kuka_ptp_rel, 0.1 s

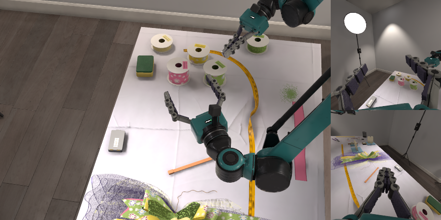R joints 45 46 150 68 98 90, 540 -350 306, 55 75 -37, 79 -61 -4, 0. L joints 3 37 155 99 61 95, 621 -16 459, 53 -84 14, -85 -50 17, 108. Torso joints 243. Camera 478 980 1448, 14 -67 -73, -98 -18 -2

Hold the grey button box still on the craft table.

R: PTP_REL {A1 -2.52, A2 0.30, A3 -2.28, A4 -2.73, A5 -2.39, A6 -1.67}
L: PTP_REL {A1 -2.38, A2 1.62, A3 -0.36, A4 1.93, A5 -5.75, A6 -2.45}
